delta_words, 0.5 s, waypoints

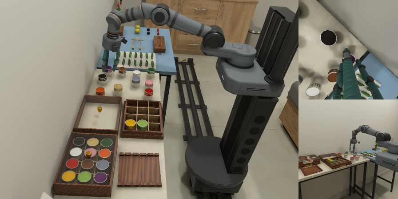R -184 751 1293, -15 99 3, -98 -15 10, 54. Base. Camera 802, 4 60 80, 100 -7 0

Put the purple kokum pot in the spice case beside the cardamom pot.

R right 0 tipaway 0 close 14 B500501500
